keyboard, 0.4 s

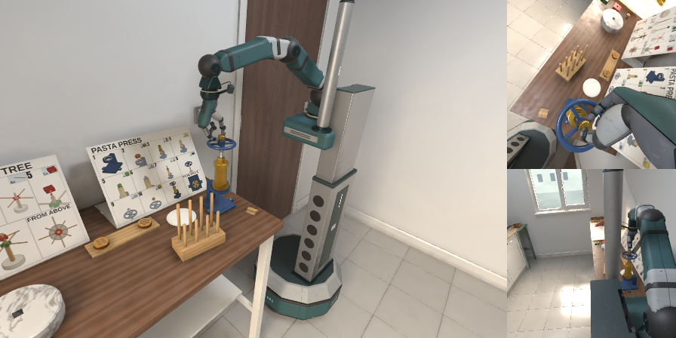R -96 349 943, 50 80 34, -66 60 -45, 6, tips 15 33 123, 16 66 125, 6 43 68. Base. Camera 1528, 4 45 89, 100 -8 0

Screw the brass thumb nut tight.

> d4 s2 q49 x1
